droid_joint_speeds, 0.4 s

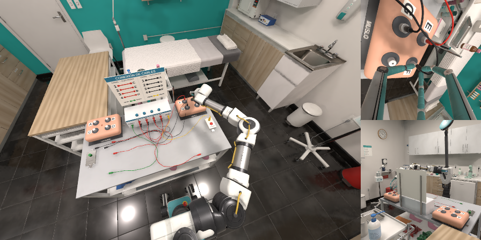R joints 113 44 -116 77 78 -47 45, 887 -366 156, 63 -2 -77, 77 -5 63, 17, tips 0 -26 200, 7 4 200, -8 5 201. Torso joints 262. Base. Camera 147 -28 974, 53 -15 -84, -27 -96 0

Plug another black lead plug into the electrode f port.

[-0.05, -0.05, 0.04, -0.16, 0.11, 0.00, -0.13, 0.99, 0.000, 0.000, 0.000, 0.000, 0.000, 0.000, 0.000, 0.000, 0.000, 0.000, 0.000, 0.000, 0.000]
